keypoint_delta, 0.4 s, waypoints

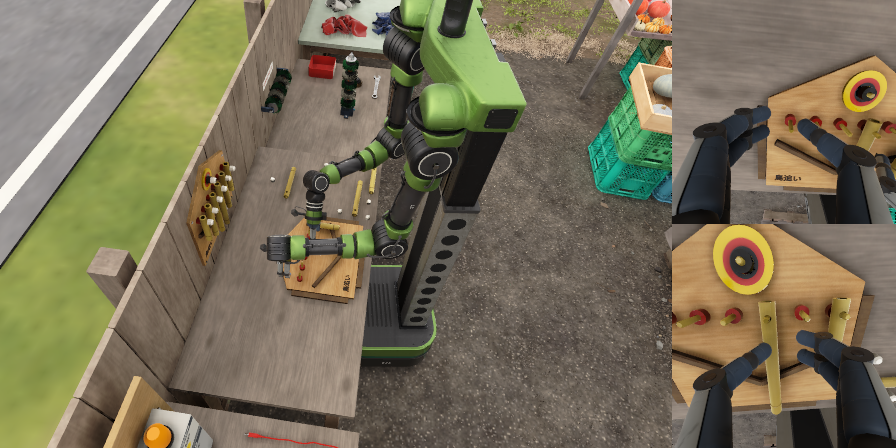R -32 1338 988, 0 100 5, 8 -5 100, 27, tips 0 -22 145, 12 22 146, -12 22 146. L -123 1312 814, 0 100 0, 15 0 99, 29, tips 0 24 145, 12 -23 147, -12 -23 146. Base. Camera 2225, 3 79 61, 100 -4 0

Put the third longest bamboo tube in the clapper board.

R464488612502504531445488525t500499500i500501500m500501500 L500500500500500505499500496t500500500i500500500m500500500 B500500500
